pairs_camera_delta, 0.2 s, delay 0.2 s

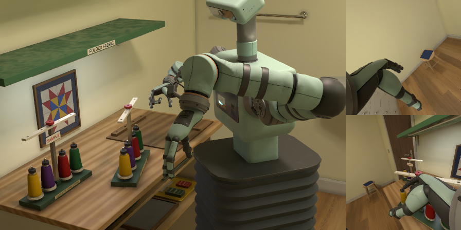R -47 -38 2047, 13 81 -58, -99 7 -12, 41, tips 12 3 105, 13 76 105, 6 37 62. L 13 102 1108, 3 94 34, 46 -32 83, 81, tips 13 10 103, 18 -89 104, 3 -90 105. Base. Camera 948, -3 -94 -34

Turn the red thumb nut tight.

done
